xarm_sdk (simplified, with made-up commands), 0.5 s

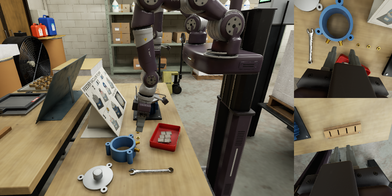R 271 -405 231, 0 0 -100, 1 -100 0, 20. L 391 241 117, 20 3 -98, 1 -100 -3, 37. Base. Camera 374 893 534, -2 -92 -40, -100 3 -1
right.set_servo_cartesian([271.0, -404.6, 230.5, -180.0, -0.3, 0.3])
right.set_gripper_position(183)
left.set_servo_cartesian([391.4, 240.9, 116.8, -178.4, -11.6, 0.3])
left.set_gripper_position(333)
base.move(0.0, 0.0, 0.0)

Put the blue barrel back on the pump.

right.set_servo_cartesian([270.4, -404.8, 230.8, -180.0, -0.3, 0.3])
left.set_servo_cartesian([434.9, 251.3, 111.7, -178.9, -7.9, 0.4])
left.set_gripper_position(378)
base.move(0.2, 0.0, 0.0)
